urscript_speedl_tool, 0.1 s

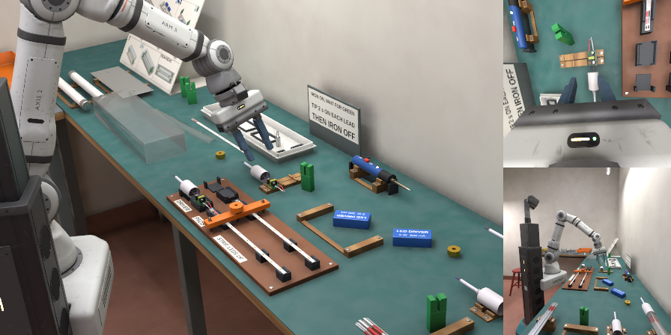R -40 686 1509, 37 92 -16, -84 26 -47, 40. Base. Camera 761, -4 43 90, 100 8 0

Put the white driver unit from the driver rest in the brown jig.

speedl(in_tool([-0.047, 0.043, 0.130, 0.00, -0.01, 0.03]), a=5)
rq_move(163)
set_base([0.000, 0.000, 0.00])
